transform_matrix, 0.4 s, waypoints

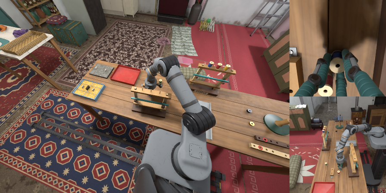R 522 313 26, 0 0 -100, -69 -72 0, 27. Base. Camera 5 191 854, 49 17 -86, 32 -95 0
matrix: 0.723 -0.691 -0.004 0.522 -0.691 -0.723 0.002 0.313 -0.004 0.001 -1.000 0.026; gripper: 0.027
base: 0.000 0.000 0.000

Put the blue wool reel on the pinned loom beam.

matrix: 0.722 -0.692 -0.003 0.515 -0.692 -0.722 0.002 0.314 -0.004 0.001 -1.000 0.168; gripper: 0.019
